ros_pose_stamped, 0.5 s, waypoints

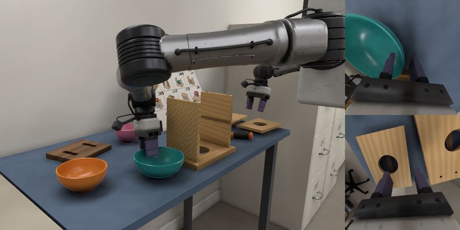R 367 -349 93, 6 25 -97, 98 -22 0, 52. L 467 298 49, -22 10 -97, 87 -42 -24, 36. Base. Camera -71 915 368, 57 -79 -24, -81 -59 1
right_pose: {position: {x: 0.3665, y: -0.3487, z: 0.0932}, orientation: {x: -0.775, y: -0.618, z: -0.102, w: 0.080}}
right_gripper: {position: 0.0520}
left_pose: {position: {x: 0.4668, y: 0.2975, z: 0.0491}, orientation: {x: -0.841, y: -0.527, z: 0.065, w: 0.103}}
left_gripper: {position: 0.0358}
base: {forward: 0.0000, left: 0.0000, turn_left: 0.000}

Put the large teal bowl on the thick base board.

left_pose: {position: {x: 0.4669, y: 0.2975, z: 0.0492}, orientation: {x: -0.844, y: -0.523, z: 0.064, w: 0.103}}
left_gripper: {position: 0.0000}
base: {forward: -0.0001, left: 0.0000, turn_left: 0.000}
